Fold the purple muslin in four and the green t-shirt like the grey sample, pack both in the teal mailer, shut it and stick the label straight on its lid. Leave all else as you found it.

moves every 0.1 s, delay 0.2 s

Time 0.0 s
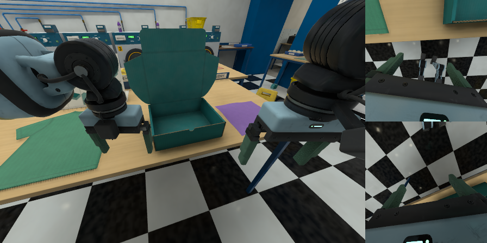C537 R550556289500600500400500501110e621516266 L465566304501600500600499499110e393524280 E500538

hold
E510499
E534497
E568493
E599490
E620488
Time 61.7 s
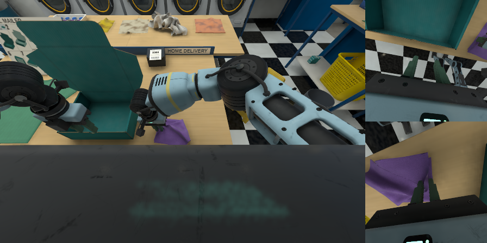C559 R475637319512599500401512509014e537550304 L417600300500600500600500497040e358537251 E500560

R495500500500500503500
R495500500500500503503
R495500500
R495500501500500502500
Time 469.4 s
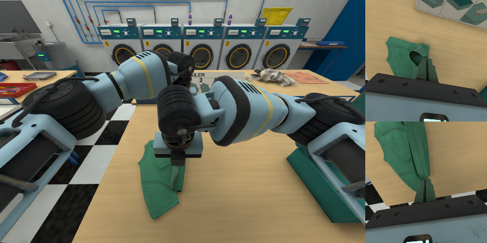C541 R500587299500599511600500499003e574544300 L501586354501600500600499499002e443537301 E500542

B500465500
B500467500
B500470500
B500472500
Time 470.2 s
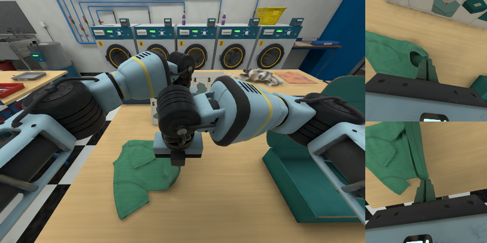C541 R500587299500599511600500499003e574544300 L501586354501600500600499500002e444537301 E500542

hold
hold
hold
hold
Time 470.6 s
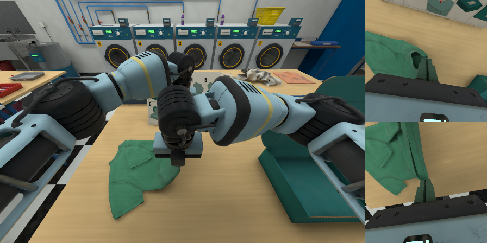C541 R500587299500599511600500499003e575544300 L501586354500600500600500500002e445537301 E500542

hold
hold
hold
R504503500 L504504500
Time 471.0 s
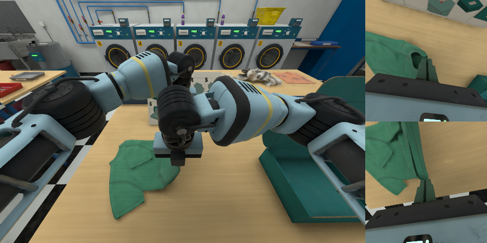C541 R500587299500599511600500499003e575544300 L501586354501600500600499499002e445537301 E500542

R509507500 L509507500501500500500
R513511500 L513510499
R514512500 L514512499502500500500
R516515499 L516515499502500500500
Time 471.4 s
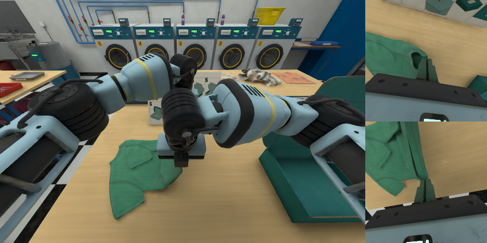C541 R504589299500599511600500499003e579546299 L504588354501600501600499499002e448538301 E500542

R518518499 L518518499502500500500
R519520499 L519521500503500501500
R519523499 L520524500503500501500
R518526499 L519526499503501500500
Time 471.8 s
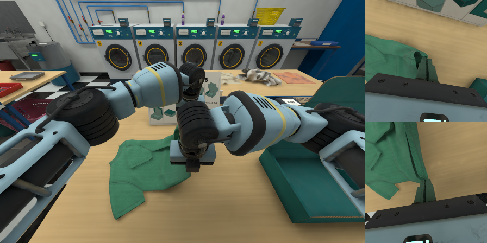C541 R510596299500599511600500499003e585549298 L510595354500600504600500500002e452541300 E500542

R517528499 L517527499503501500500
R515528499 L515528499502500500500
R513527499 L514528500502500500500
R511527499 L511527500
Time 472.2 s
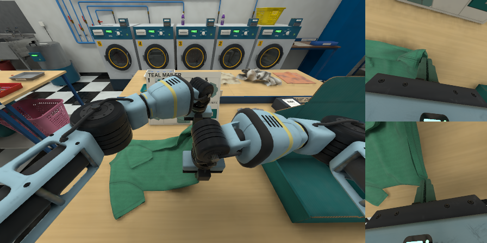C541 R518607298500599511600500499003e593556295 L518606353500600508600500499002e460547299 E500542

R509524499 L509524500501500500500
R507521499 L507520500
R505518499 L505518499501500500500
R504515499e504504497 L504515500
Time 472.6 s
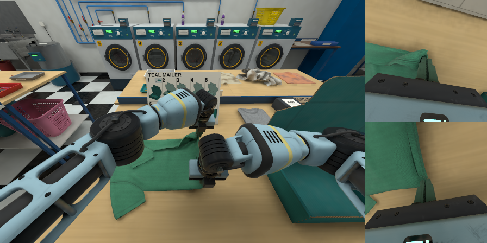C541 R522618298500599511600500499003e598562292 L523617353500600509600501499002e467553296 E500542

R503512499 L503512500501500500500
R502507500 L502507500
hold
hold
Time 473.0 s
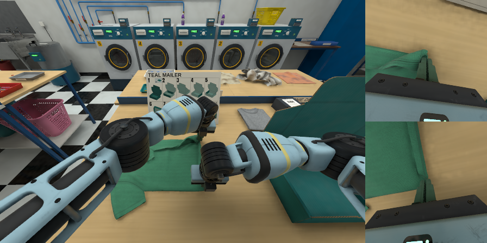C541 R524624297500599511600500499003e600565290 L525624353500599510600501499002e470557294 E500542

hold
hold
hold
L499500500
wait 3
